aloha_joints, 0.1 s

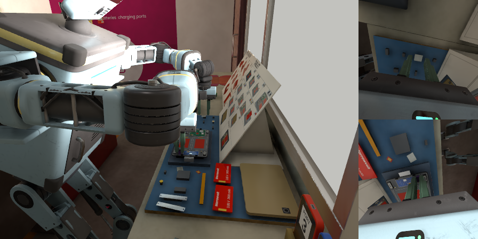R joints 113 14 -98 111 -93 82 8, 374 3 62, 0 0 -100, -100 0 0, 8. L joints 104 71 -91 113 -97 82 -50, 434 376 43, 0 0 -100, 100 -3 0, 31. Torso joints 436. Base. Camera 491 -656 460, -16 90 -40, 99 15 -4
[1.810, 1.241, -1.589, 1.967, -1.690, 1.430, -0.867, 0.28, 1.968, 0.242, -1.718, 1.937, -1.631, 1.432, 0.133, 0.07, 0.436, 0.000, 0.000, 0.000]

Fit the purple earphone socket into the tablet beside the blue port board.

[1.810, 1.240, -1.589, 1.968, -1.690, 1.430, -0.865, 0.28, 1.963, 0.239, -1.723, 1.939, -1.637, 1.428, 0.137, 0.07, 0.436, 0.000, 0.000, 0.000]
